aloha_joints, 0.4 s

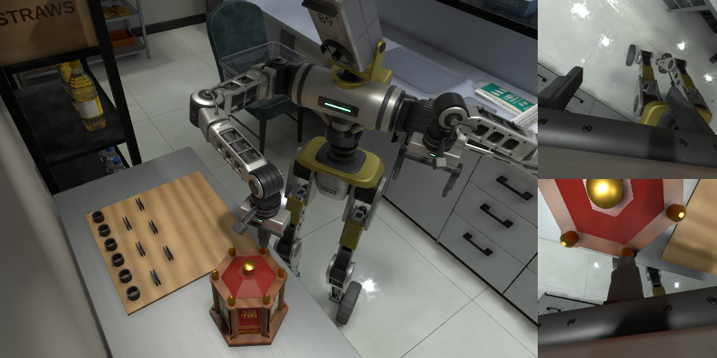R joints 96 13 -96 78 -83 86 62, 485 -19 227, 0 0 -100, 4 -100 0, 0. L joints 110 81 -69 142 126 -111 69, 220 271 354, 0 0 -100, 0 -100 0, 110. Torso joints 467. Base. Camera 1013 260 1010, -64 -33 -69, -48 88 3
[1.923, 1.408, -1.211, 2.484, 2.196, -1.931, 1.206, 1.00, 1.682, 0.227, -1.682, 1.362, -1.446, 1.509, 1.085, 0.00, 0.467, 0.000, 0.000, 0.000]

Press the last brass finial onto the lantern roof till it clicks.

[1.921, 1.406, -1.213, 2.481, 2.193, -1.931, 1.204, 1.00, 1.660, 0.224, -1.695, 1.357, -1.462, 1.488, 1.083, 0.00, 0.467, 0.000, 0.000, 0.000]
